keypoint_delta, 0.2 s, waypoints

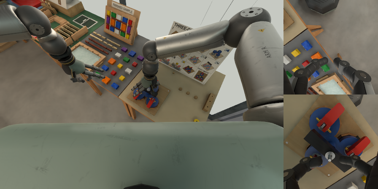R 45 620 328, 2 100 1, -96 2 -27, 31, tips 0 -25 129, 23 100 131, 0 24 130, -23 101 131. L -314 503 326, 0 100 0, -95 0 -31, 10, tips 0 15 145, 23 -102 129, 0 -13 146, -23 -102 129. Base. Camera 725, 0 91 42, 100 0 0

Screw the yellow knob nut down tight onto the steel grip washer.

R557478480497499517502499484t500499500i500502498m500500500r500503497 L500500500496500498505500501t500500499i500499500m500500500r500500500 B500500500
